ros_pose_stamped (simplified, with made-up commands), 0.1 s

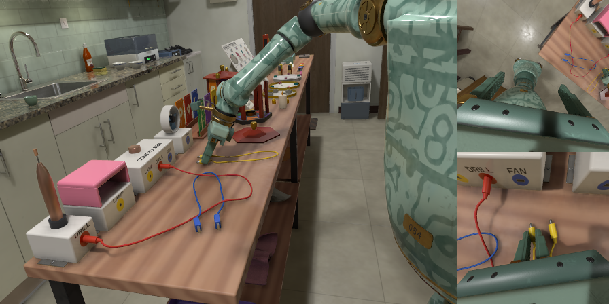R 414 -567 17, 47 -4 -88, -9 -100 0, 11. L 412 -6 437, 0 0 -100, 0 -100 0, 110. Base. Camera 444 367 406, -10 -92 -37, -99 14 -9
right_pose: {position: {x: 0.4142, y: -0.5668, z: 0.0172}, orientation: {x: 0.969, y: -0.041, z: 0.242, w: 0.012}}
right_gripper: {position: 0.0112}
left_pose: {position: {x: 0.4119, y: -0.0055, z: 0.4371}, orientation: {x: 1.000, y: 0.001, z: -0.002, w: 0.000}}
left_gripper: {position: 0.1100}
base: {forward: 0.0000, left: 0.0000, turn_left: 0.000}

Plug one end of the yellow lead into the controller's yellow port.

right_pose: {position: {x: 0.4144, y: -0.5664, z: 0.0215}, orientation: {x: 0.969, y: -0.041, z: 0.242, w: 0.012}}
right_gripper: {position: 0.0002}
left_pose: {position: {x: 0.4120, y: -0.0054, z: 0.4371}, orientation: {x: 1.000, y: 0.001, z: -0.002, w: 0.000}}
